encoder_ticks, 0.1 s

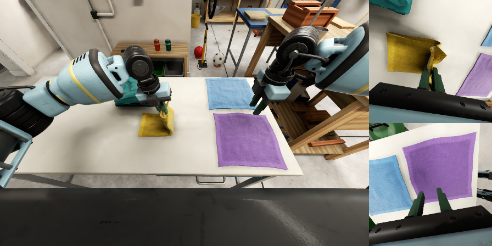R joints 124 52 -95 106 -85 90 -36, 495 -264 962, 0 0 -100, -100 0 0, 31. L joints 103 30 -76 98 84 -88 66, 514 86 919, 1 -20 -98, 1 -98 20, 7. Torso joints 409. Base. Head 0 55. Camera 184 0 1304, 57 0 -82, 0 -100 0
3457,2636,969,3254,1077,3070,1641,31,3225,2387,1184,3159,3004,1044,2804,7,409,0,0,2048,2048,2673

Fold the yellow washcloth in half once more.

3457,2636,969,3254,1077,3071,1641,31,3186,2471,1210,3187,3040,1114,2741,8,409,0,0,2048,2048,2673
